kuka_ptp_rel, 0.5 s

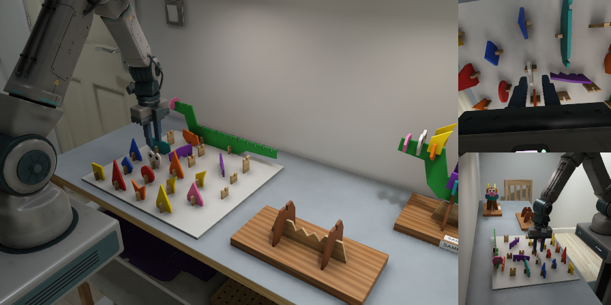R joints -1 34 15 111 -14 37 -59, 521 104 104, 0 0 -100, 100 -10 0, 24. Torso joints 519. Base. Camera -261 -702 653, 73 49 -48, 55 -83 -2

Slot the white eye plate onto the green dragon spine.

PTP_REL {A1 -0.05, A2 0.88, A3 -0.31, A4 1.55, A5 -0.96, A6 -2.37, A7 -0.52}
